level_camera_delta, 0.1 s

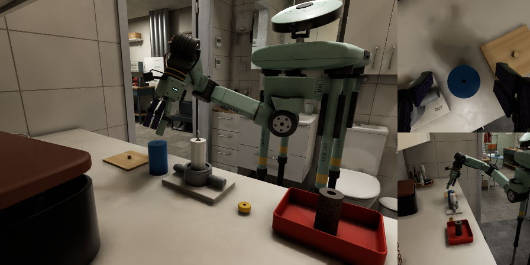R -127 154 629, -36 91 -19, -46 0 89, 85. Base. Camera 297, 0 26 97, 100 0 0

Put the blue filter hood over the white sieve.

R500510500500500500486 B500500500
